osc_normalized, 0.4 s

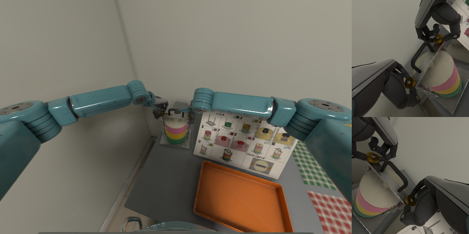R 549 -76 192, 0 0 -100, 100 -2 0, 17, tips 17 25 107, 17 68 108, 6 45 72. L 576 75 190, 0 0 -100, -87 49 0, 13, tips 17 -27 106, 17 -66 108, 6 -45 63. Base. Head 0 46. Camera 134 0 629, 69 0 -72, 0 -100 0

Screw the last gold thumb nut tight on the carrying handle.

[0.000, 0.000, 0.000, 0.000, 0.000, 0.000, 0.75, -0.088, 0.027, 0.000, 0.085, -0.036, 0.001, 0.000, 0.000, 0.000, 0.000, 0.000, 0.000, 0.000, 0.000, 0.000, 1.00, 0.000, 0.000, 0.000, 0.000, 0.000, 0.000, 0.000, 0.000, 0.000, 0.000, 0.000, 0.000, 0.000, 0.000]
